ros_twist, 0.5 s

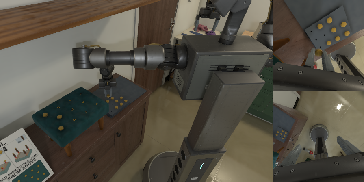R 381 -70 581, 0 0 -100, 0 -100 0, 110. L 284 542 160, 0 0 -100, -1 -100 0, 22. Base. Camera -652 525 970, 76 -14 -64, -14 -99 6

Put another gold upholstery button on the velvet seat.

right_twist: {linear: {x: 0.000, y: 0.000, z: 0.000}, angular: {x: 0.00, y: 0.00, z: 0.00}}
right_gripper: {position: 0.110}
left_twist: {linear: {x: -0.104, y: 0.079, z: 0.184}, angular: {x: 0.00, y: 0.00, z: 0.00}}
left_gripper: {position: 0.000}
cmd_vel: {linear: {x: 0.000, y: 0.000}, angular: {z: 0.000}}
